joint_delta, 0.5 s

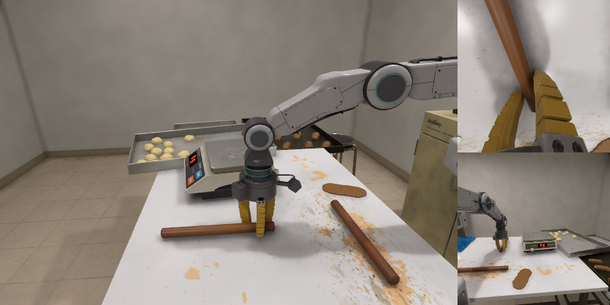R joints 4 86 33 61 -4, 644 -42 10, 0 0 -100, 0 -100 0, 35. Torso joints 529. Camera 736 529 436, -4 -93 -36, -100 6 -3

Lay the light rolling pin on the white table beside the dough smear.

R500480523497470469
